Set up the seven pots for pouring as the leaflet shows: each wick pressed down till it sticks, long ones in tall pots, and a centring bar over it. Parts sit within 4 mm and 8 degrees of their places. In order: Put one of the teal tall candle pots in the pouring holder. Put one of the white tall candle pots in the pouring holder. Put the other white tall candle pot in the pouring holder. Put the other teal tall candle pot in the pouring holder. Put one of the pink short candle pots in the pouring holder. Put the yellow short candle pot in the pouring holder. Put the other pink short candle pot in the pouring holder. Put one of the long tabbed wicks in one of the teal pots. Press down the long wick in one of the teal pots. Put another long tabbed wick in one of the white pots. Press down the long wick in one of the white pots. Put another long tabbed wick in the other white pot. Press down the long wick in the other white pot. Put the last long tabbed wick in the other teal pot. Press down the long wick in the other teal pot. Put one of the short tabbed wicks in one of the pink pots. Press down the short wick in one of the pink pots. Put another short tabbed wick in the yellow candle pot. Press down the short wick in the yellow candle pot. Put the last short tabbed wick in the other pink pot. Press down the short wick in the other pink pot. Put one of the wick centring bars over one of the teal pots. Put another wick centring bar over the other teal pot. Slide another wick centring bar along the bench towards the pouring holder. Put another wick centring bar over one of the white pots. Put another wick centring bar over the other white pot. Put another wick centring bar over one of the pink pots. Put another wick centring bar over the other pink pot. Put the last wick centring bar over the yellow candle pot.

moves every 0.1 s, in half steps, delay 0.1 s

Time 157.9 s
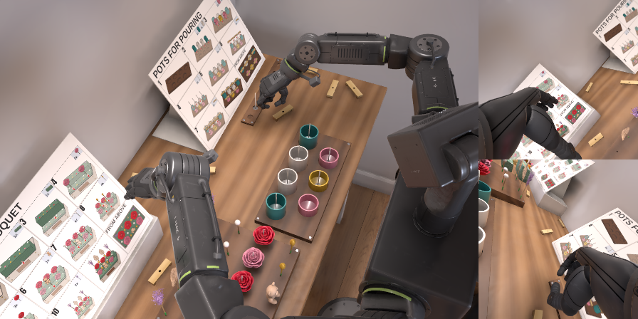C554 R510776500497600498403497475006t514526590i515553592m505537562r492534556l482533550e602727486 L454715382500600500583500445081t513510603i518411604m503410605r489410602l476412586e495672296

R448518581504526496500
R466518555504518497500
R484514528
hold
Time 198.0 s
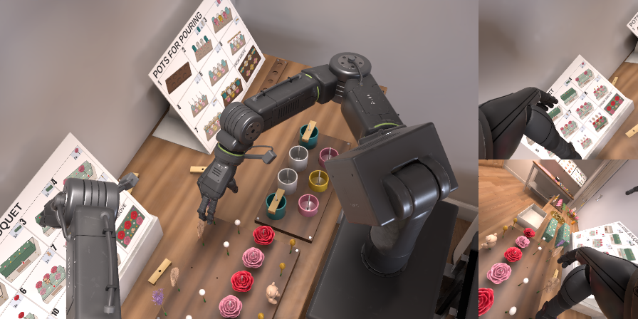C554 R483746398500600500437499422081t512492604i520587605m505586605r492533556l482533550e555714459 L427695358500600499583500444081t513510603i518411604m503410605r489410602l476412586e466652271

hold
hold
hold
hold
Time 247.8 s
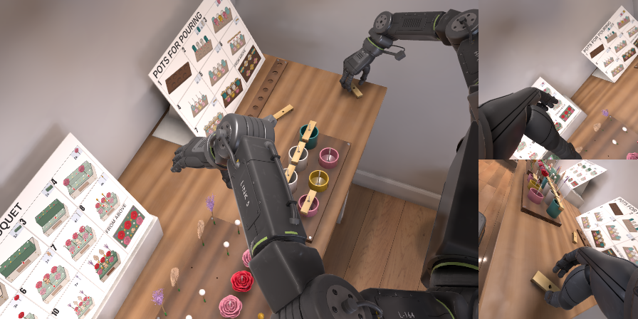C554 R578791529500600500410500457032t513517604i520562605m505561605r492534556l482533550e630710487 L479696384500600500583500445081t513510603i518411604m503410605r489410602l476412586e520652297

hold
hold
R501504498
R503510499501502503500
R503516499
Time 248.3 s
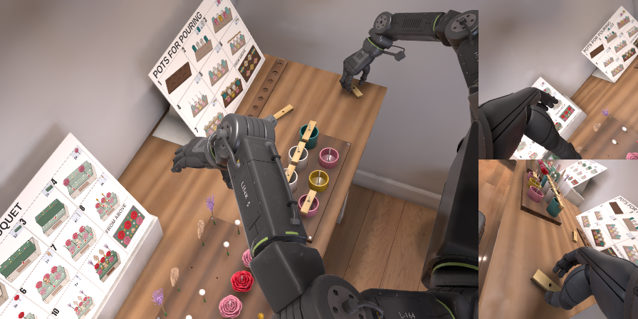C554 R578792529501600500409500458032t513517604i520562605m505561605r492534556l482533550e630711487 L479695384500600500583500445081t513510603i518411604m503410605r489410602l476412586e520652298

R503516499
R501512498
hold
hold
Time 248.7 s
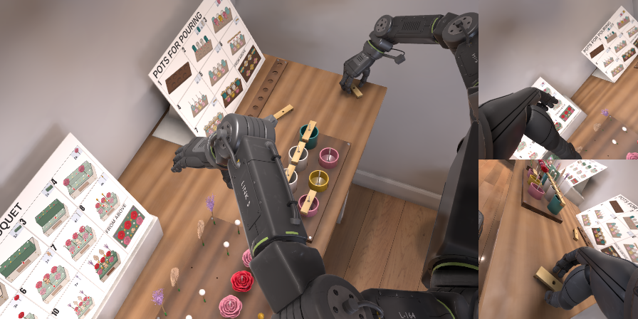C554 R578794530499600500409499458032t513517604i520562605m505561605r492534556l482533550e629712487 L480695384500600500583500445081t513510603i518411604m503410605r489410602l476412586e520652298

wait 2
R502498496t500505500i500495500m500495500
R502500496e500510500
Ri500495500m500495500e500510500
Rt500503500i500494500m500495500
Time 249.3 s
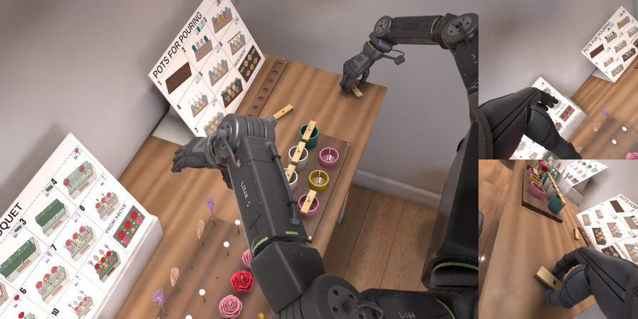C554 R578795530499600500409500458024t513521604i520558605m505557605r492534556l482533550e629713487 L479695384500600500583500445081t513510603i518411604m503410605r489410602l476412586e520652298

Rt500503500m500495500
Rt500503500
Rt500503500
R499496497t500504499i499497499m500497499
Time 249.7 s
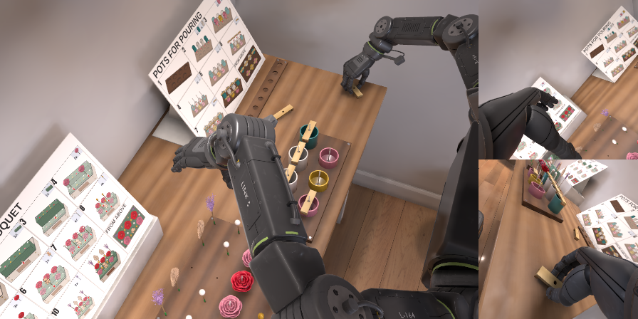C554 R578795530499600500409500458016t513524604i520553606m505553606r492534556l482533550e629713487 L480695384500600500583500445081t513510603i518411604m503410605r489410602l476412586e520652298

R500484496t501515495i499491497m500492496r500500498l500500498
R498470490500502500500t502523491i498487495m499489494
R488454465500510500500t502519493i499490497m499491496r500500497l501500498
R478446437500522500500i498490497l501500498
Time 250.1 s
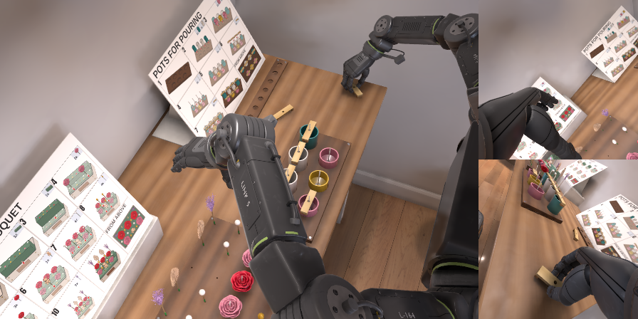C554 R577791528500600500408500460013t513526604i520551605m505551604r492534554l482533548e633710487 L479696384500600500583500445081t513510603i518411604m503410605r489410602l476412586e520652298

R466448407500532500500t501517494r500500498
R458454387500538500500t501515495r500500498l500500498
R455460377502542501500t501513496i499492497m501493497r500500498l500500498
R452462373501542503500t500510497i500493498m501495498r500500498
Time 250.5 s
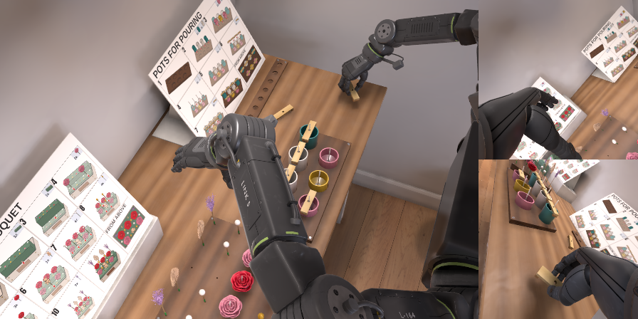C554 R572785514501600501403501476013t513526604i519551605m504551605r492534552l483533546e647703484 L480695384500600500583500445081t513510603i518411604m503410605r489410602l476412586e520652298

R450462372500542504500t500509497i500494498r500500498l500500498
R448462371498542504500t500508498i500495499m500496499r500500498
R449464369498544504500t501507498i499496499m499497499r500501498l500501498
R448464371501544503500t501508498m499496499
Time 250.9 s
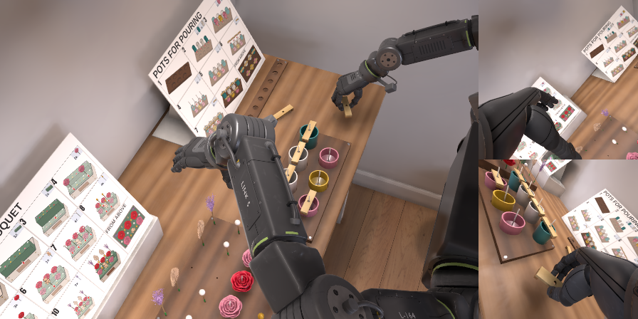C554 R564779494501600501400501500014t512525604i520551605m506552605r492534549l482533544e652701482 L480695384500600500583500445081t513510603i518411604m503410605r489410602l476412586e520652298

R449464374501544503500
R450464376503544504500r499501499l500501499
R452470382502544505500
R457480393500540504500
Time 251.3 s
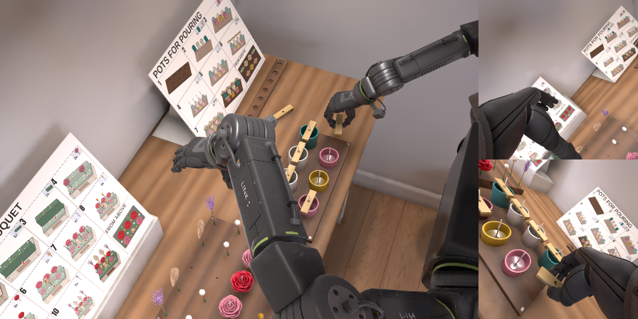C554 R556774473501600502403501525014t512525604i520551605m505551605r492535548l482534543e645703484 L480695384500600500583500445081t513510603i518411604m503410605r489410602l476412586e520652298

R469500424500530504500
R484518456
R494520481
hold
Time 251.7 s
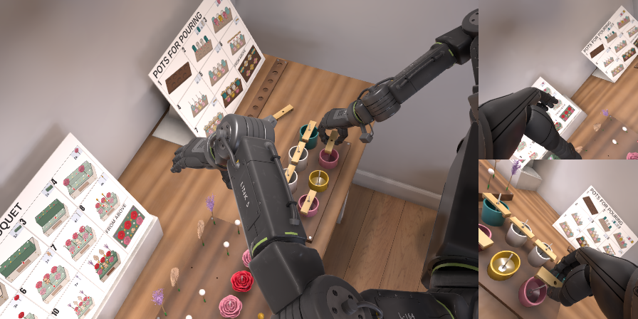C554 R551775460499600502408498540014t512525604i520551605m505551605r491535548l482535543e636708486 L479696384500600500583500445081t513510603i518411604m503410605r489410602l476412586e520652298

hold
hold
R501500498
hold
R501500498498502499500
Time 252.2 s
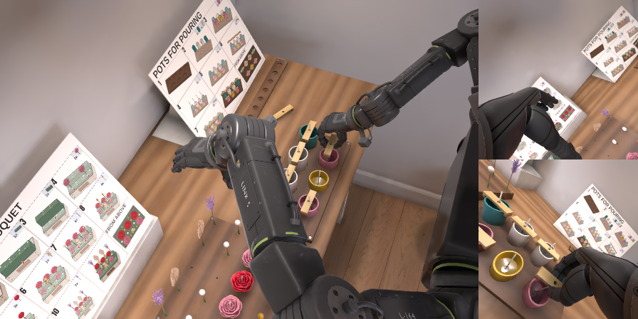C554 R551775460499600502408498540014t512525604i520551605m505551605r491535548l482535543e635708486 L479695384500600500583500445081t513510603i518411604m503410605r489410602l476412586e520652298

R503502499497504501500
R503504499497506501500
R503510499
R501516498
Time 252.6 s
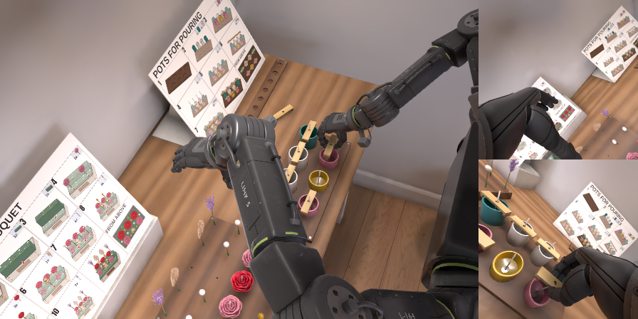C554 R551776460499600501409499542014t512525604i520551605m505551605r491535548l482535543e635708486 L480695384500600500583500445081t513510603i518411604m503410605r489410602l476412586e520652298

R502524496
R501532498
R501536498
R501536498
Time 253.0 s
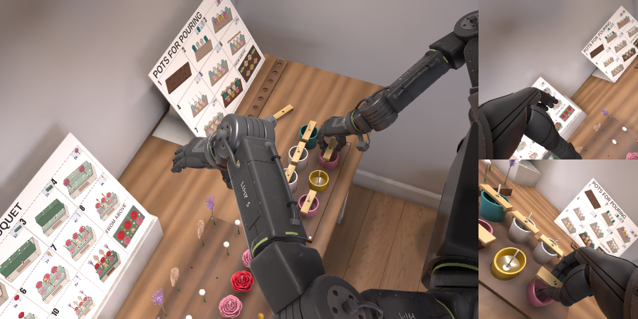C554 R551781460499600501409499542014t512525604i520551605m505551605r491535548l482535543e634710487 L479695384500600500583500445081t513510603i518411604m503410605r489410602l476412586e520652298

R504530497
R502520496
hold
hold
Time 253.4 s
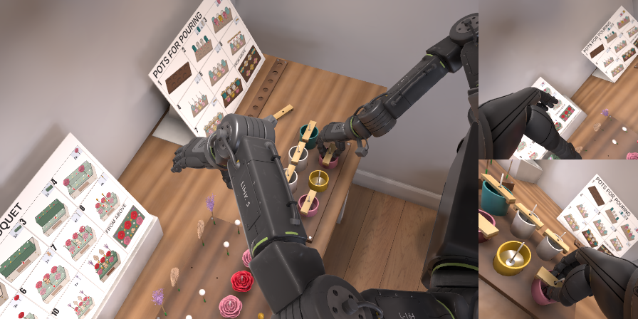C554 R551785460499600501409499543014t512525604i520551605m505551605r491535548l482535543e632712486 L479695384500600500583500445081t513510603i518411604m503410605r489410602l476412586e520652298

hold
hold
R501500498t501504499i500498499m500498499
Rt500501500i500499500m500499500
Rt500499500i500501500m500501500
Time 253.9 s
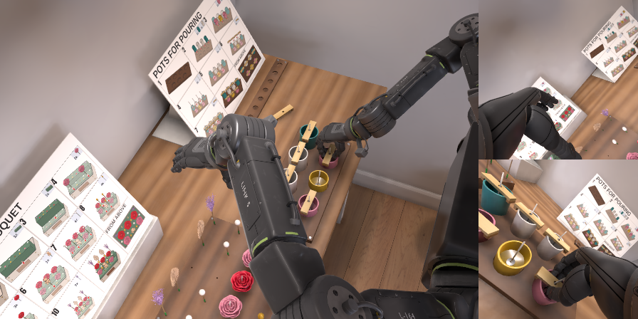C554 R551786460499600501410499543015t513524604i520551605m505552605r491535548l482535543e632712486 L479695384500600500583500445081t513510603i518411604m503410605r489410602l476412586e520652298

Rt500498500i500502500m500502500
Rt500498500i500503500m500503500
R501496498t500497500i500503500m500503500
R503484499t500498500i500504500m500503500
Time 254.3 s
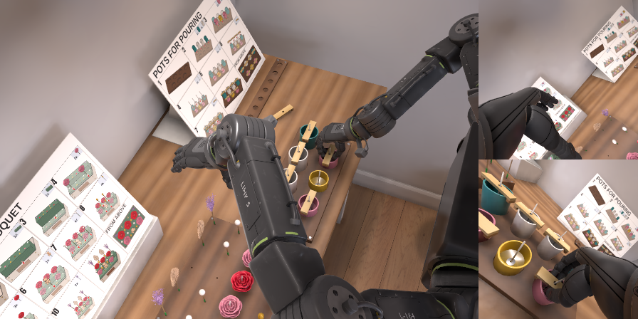C554 R551786460499600501409499543019t513522604i520554605m505554605r491535548l482535543e632712486 L479695384500600500583500445081t513510603i518411604m503410605r489410602l476412586e520652298

R503464499
R501430498i500503500m500503500r500500502l500500501
R500398500t500501500m500502500r500500503l500499504
R493378510500502500500r500499503
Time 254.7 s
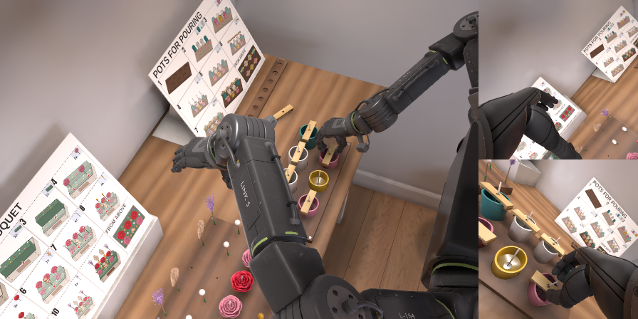C554 R551776460499600501410499543024t512521604i520557605m505557605r491535549l482534544e635708486 L479696384500600500583500445081t513510603i518411604m503410605r489410602l476412586e520652298

R481380524500506500500r500499505l500499502
R460424554500514500500l501498503
R440476580498522499500r500500504l501499503e458498508
R427520600498528499500t500499500r500500502e439506510
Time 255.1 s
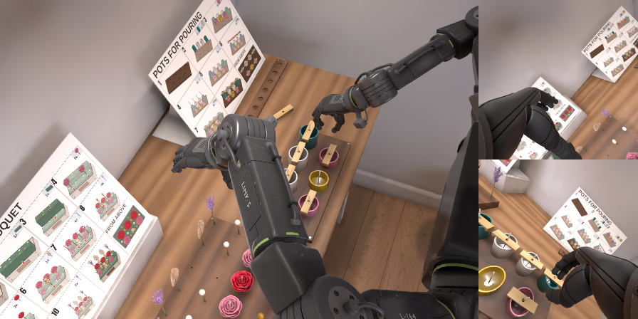C554 R544762470499600500414500550024t513521604i520558605m505558605r491534554l482532548e635705487 L480695384500600500583500445081t513510603i518411604m503410605r489410602l476412586e520652298

R422542606501528498500
R426554608503530499500r500500501l500500501
R430560608502530501500
R437568607502530501500
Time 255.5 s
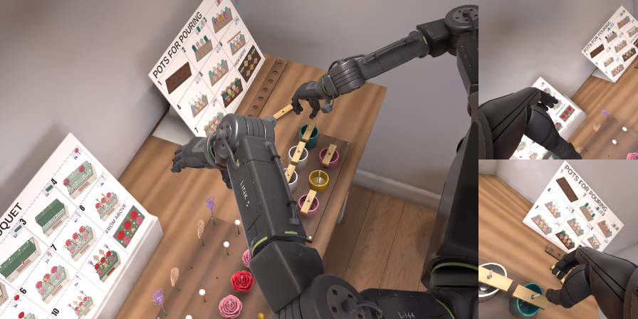C554 R533770486501600500422501562025t512521604i520558605m505558605r492534555l482532550e623708488 L479696384500600500583500445081t513510603i518411604m503410605r489410602l476412586e520652298

R443576605502530501500
R453584602502528501500
R463588591502526501500
R478578563502518501500
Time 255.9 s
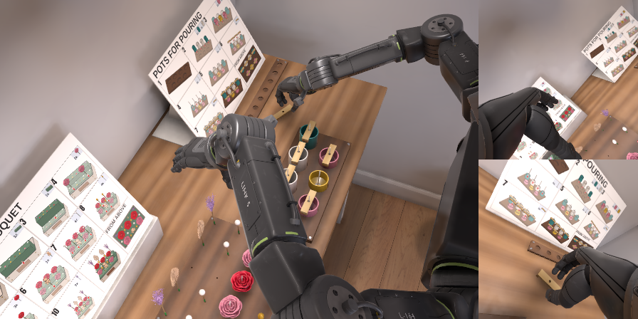C554 R524783503500600499433501574025t512521604i520558605m505558605r492534556l482532550e612714487 L479696384500600500583500445081t513510603i518411604m503410605r489410602l476412586e520652298

R490562533
R499538511
hold
hold
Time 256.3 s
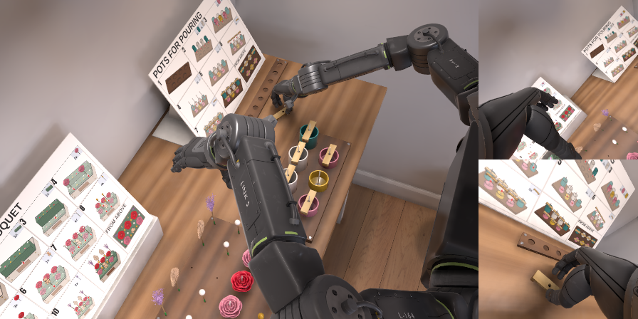C554 R522791508500600499436501577025t512521604i520558605m505558605r492534556l482532550e608718485 L480695384500600500583500445081t513510603i518411604m503410605r489410602l476412586e520652297

hold
hold
hold
R501504498t500496500i500504500m500504500
R501510498503500499500
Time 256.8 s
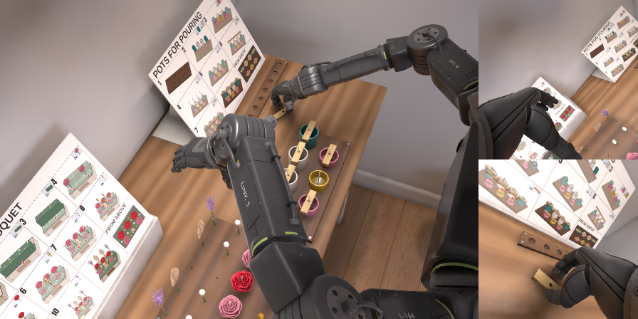C554 R522791507500600499436501577025t512520604i520558605m505558605r492534556l482532550e608718485 L479696384500600500583500445081t513510603i518411604m503410605r489410602l476412586e520652298

R501518498
R501518498e488504496
R501514498
hold
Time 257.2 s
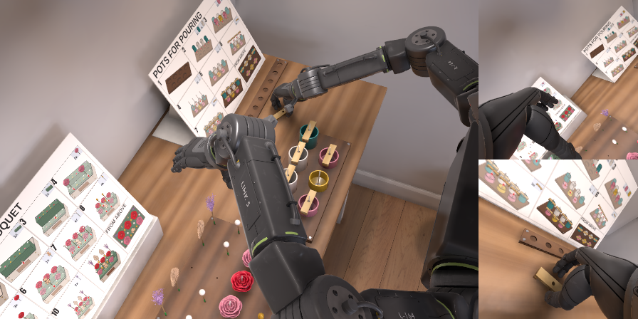C554 R522794508501600500436500577032t512517604i520562605m505562605r492534556l482532550e606719485 L479695384500600500583500445081t513510603i518411604m503410605r489410602l476412586e520652298

R501500498
hold
hold
R501500498t500505500i500494500m500495500
hold
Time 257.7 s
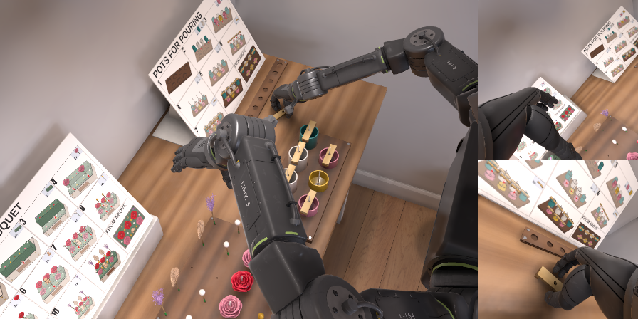C554 R522795508501600501436500577031t512517604i520561606m505561605r492534556l482532550e606719485 L479695384500600500583500445081t513510603i518411604m503410605r489410602l476412586e520652298

Ri500494500m500495500
Rt500504501i500494500m500494500
Ri500496500
Rt500504500
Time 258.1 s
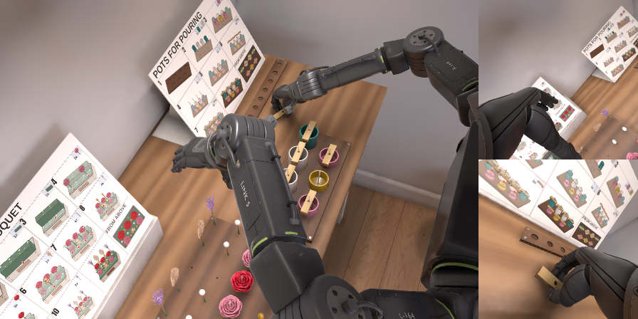C554 R522795508501600501436500577018t512523605i520553606m505554606r492534556l482532550e606719485 L479695384500600500583500445081t513510603i518411604m503410605r489410602l476412586e520652298

Rt500504499i500497499m500497499
R501496498t501509497i499494498m500495498r500500498l500501499
R501484498t501511497i499492498m500494498l501500498
R502466496i499494498r500500497
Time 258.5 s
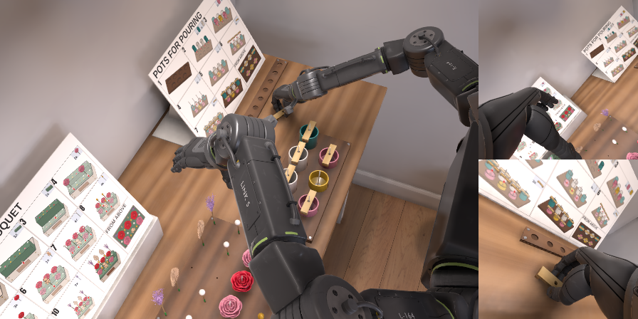C554 R522795508501600501436500577014t513525604i520551605m505552605r492534554l482533549e606719485 L479696384500600500583500445081t513510603i518411604m503410605r489410602l476412586e520652298

R505436489500498500500t501511497i499494498m500495498l501501498
R507408477500494500500t501510497r500500498l501500498
R513392455500490500500t501509498i499496499m500496498r500500498
R522394433500486500500t501508498m500497499r500500498l500500498
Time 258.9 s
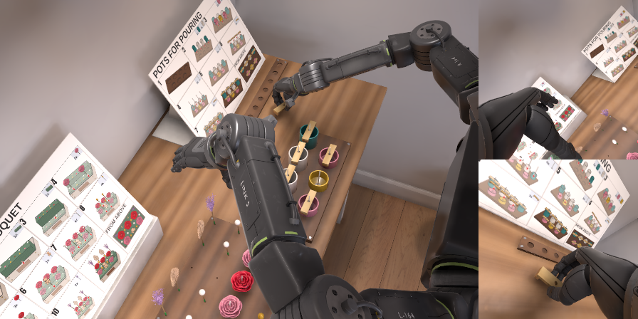C554 R523782505500600501434500575014t512525604i520551605m506551605r492534552l483533546e611714486 L479695384500600500583500445081t513510603i518411604m503410605r489410602l476412586e520652298

R530408410500484500500t501507498r500500498l500500498
R534428392500480500500r500500498
R539450378500476500500t501506499i500497499m499497499r500501498l500501499e536478505
R540464372500474500500e528484503
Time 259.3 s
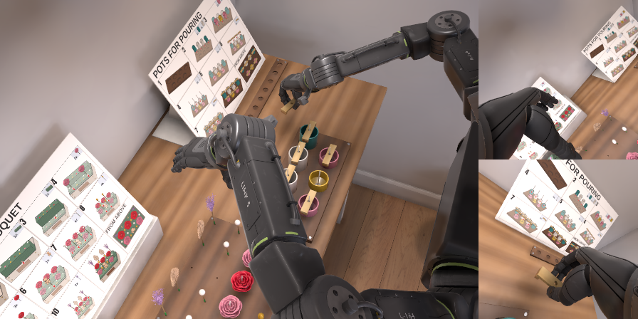C554 R528769489500600502427499568014t513524604i520551605m506552605r492534550l482533545e618709488 L480695384500600500583500445081t513510603i518411604m503410605r489410602l476412586e520652298

R541474369500474500500e515488501
R542476367500474500500m500498499r500501500
R542478367498474499500t500505498l500500501
R542480367498474499500t500504499i499498500r500500501
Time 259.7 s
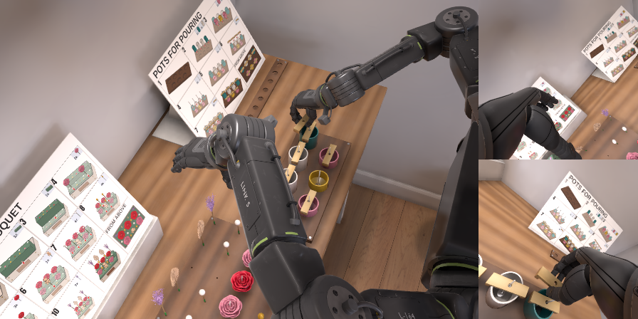C554 R535765467499600502417498556015t513524605i520551605m505552605r492535549l482534544e621708488 L479696384500600500583500445081t513510603i518411604m503410605r489410602l476412586e520652298

R541490369498474499500m500499500
R538504376500476500500t501506498i499497499m500498499r500500501l500500501
R531534397501480498500t501508498i500496499m500497499
R524560425498486499500t501507499r500500499
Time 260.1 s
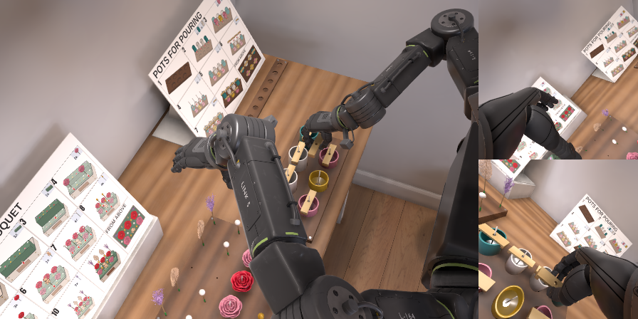C554 R541765447499600503410498545015t513524604i520551605m505552605r492535550l482534546e617710488 L480695384500600500583500445081t513510603i518411604m503410605r489410602l476412586e520652298

R515566456498492499500t501508499i499495499m500496499l500500499
R509556478t501509498r500501498
R504534491500498500500t500507498i499496499l500501498
Rt500506499i500497499m500498499l500500499
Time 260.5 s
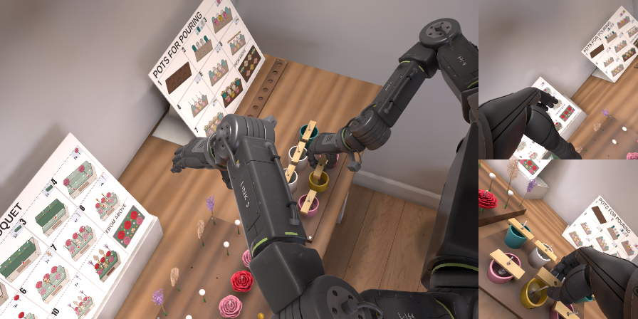C554 R543775442499600502409498541014t513525605i520551606m505551605r492536549l482534545e615716487 L479696384500600500583500445081t513510603i518411604m503410605r489410602l476412586e520652298

Rt500504499r500499501l501500500
Rt500503499i500498499m500499499r500499502l501499502
Rr500499503
Rt501503500l500499503
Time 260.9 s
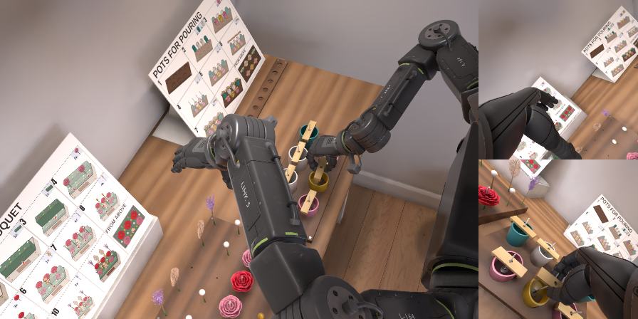C554 R543775442499600502409498541015t512524605i520551605m505552605r492535550l482534545e615716486 L479695384500600500583500445081t513510603i518411604m503410605r489410602l476412586e520652298

R501500498497502501500r500499502
R499500497495506502500t501506498i499497499m500498499
R499504497493508501500t501506499i499498500
R501508498t501504499l500500499
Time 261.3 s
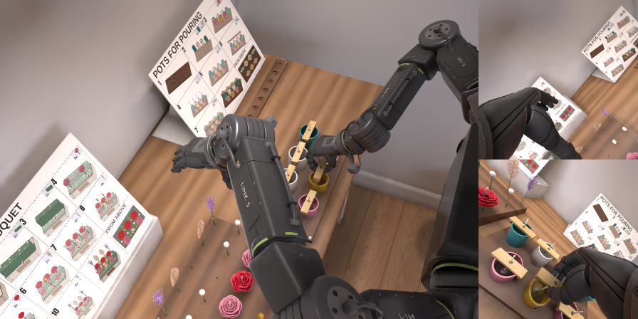C554 R542776441499600500410499543015t513524605i520551605m506552605r492534552l482533547e615716486 L479695384500600500583500445081t513510603i518411604m503410605r489410602l476412586e520652298

R501516498t500505499
R501524498t500504499i500497499m500498500e494504499
R501532498t500503499m500499500
R501536498i500498499l501500501
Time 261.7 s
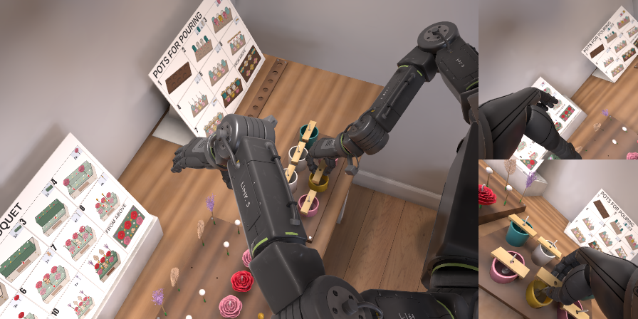C554 R542779441499600498410500544015t512524605i520551606m506552605r492534552l482533547e614717486 L479695384500600500583500445081t513510603i518411604m503410605r489410602l476412586e520652298

R503536499
R503530499t501503500r500500501
R503520499t501505499l500500501
Rt501506499i500497499m499498499r500501500
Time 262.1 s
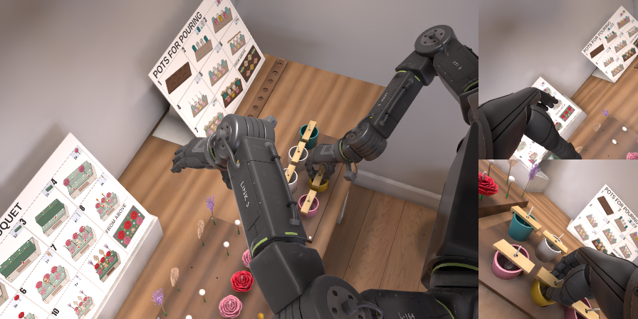C554 R542785441499600498410500544015t513523605i520551605m506552605r492534553l483533548e614719486 L479696384500600500583500445081t513510603i518411604m503410605r489410602l476412586e520652298

R501504498t500505499l500500499
Rt500504499i500498499
Rm500499500
Ri499498500
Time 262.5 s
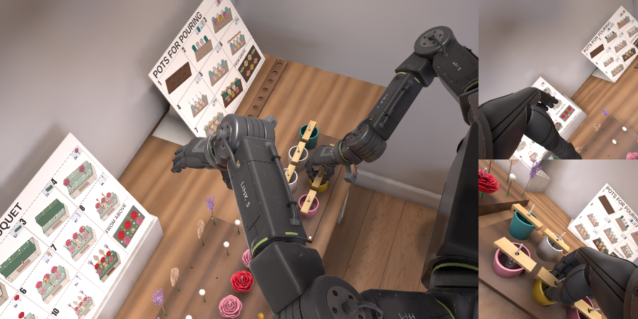C554 R542785441499600498410500544015t513524605i521551605m505552605r492535552l482533547e613720485 L479695384500600500583500445081t513510603i518411604m503410605r489410602l476412586e520652298

Rt500503500i499498500
Rt500501500i500499500m500499500
R503500499t500499500i500500499m500500499
Rt500499500i501501500m500501500
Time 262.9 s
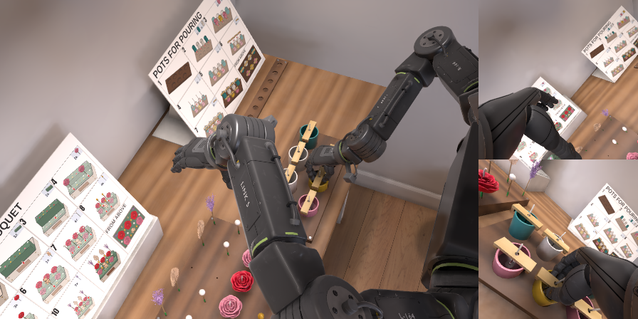C554 R542785441499600498410500544016t512523605i520551605m505552606r492535552l482533547e613720485 L479695384500600500583500445081t513510603i518411604m503410605r489410602l476412586e520652298

Rt500498500i500502500m500502500
R501500498t500497500i500503500m500503500
R501498498t500496500i500504500m500504500
R501490498t500496500
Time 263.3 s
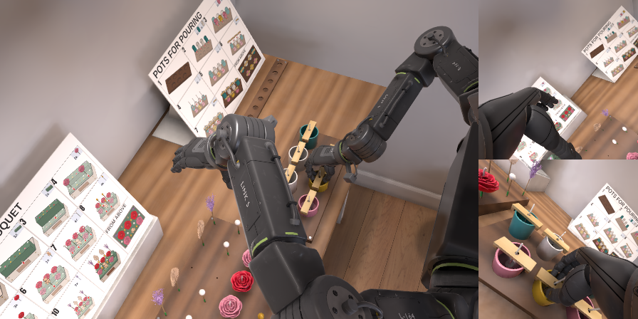C554 R542786441499600498410500544020t512522605i520553605m505554605r492535552l482533547e614720485 L479695384500600500583500445081t513510603i518411604m503410605r489410602l476412586e520652298

R501478498t501495500
R501458498i500502500
R501442498t501500500i500502500m500501500r500500501l500500501
R501442498t500503500
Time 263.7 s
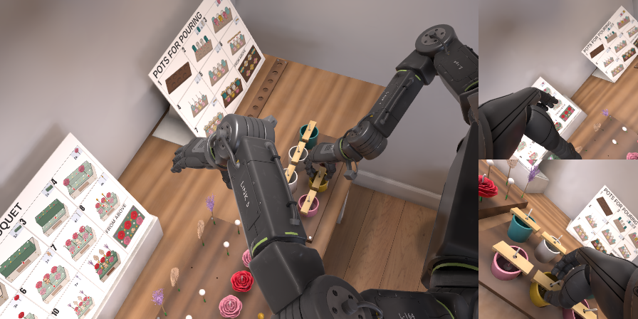C554 R542780441499600498410499544027t513517605i521557605m505557605r492535553l482533547e614718486 L479696384500600500583500445081t513510603i518411604m503410605r489410602l476412586e520652298

R503454499m500501500r500500502l500500502
R501472498i499500500
Ri499500500
Rr500499501l500500501
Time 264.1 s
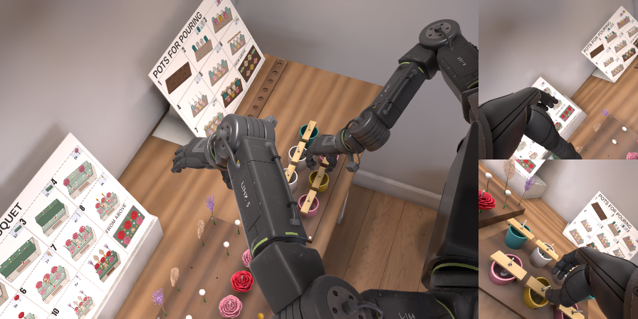C554 R542774441499600498410500544025t513520605i520557605m505558605r492535554l482533549e615715487 L479695384500600500583500445081t513510603i518411604m503410605r489410602l476412586e520652298

Rl500500501
Rl500500501
hold
R504494502t500495500i500505500m500505500
R504484504t500490500i500511500m500511500
R510468521t500485500i500516500m500516500
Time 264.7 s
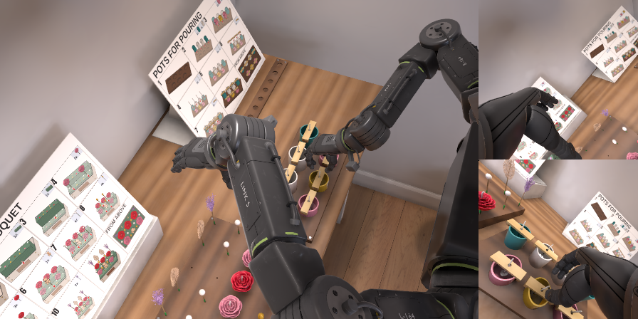C554 R542773442499600498410500544033t513517605i520562605m505562605r492534555l482533550e615715487 L479696384500600500583500445081t513510603i518411604m503410605r489410602l476412586e520652298

R520454541t500486500i500514500m500514500
R529440562
R538432575
R540426581m500501500
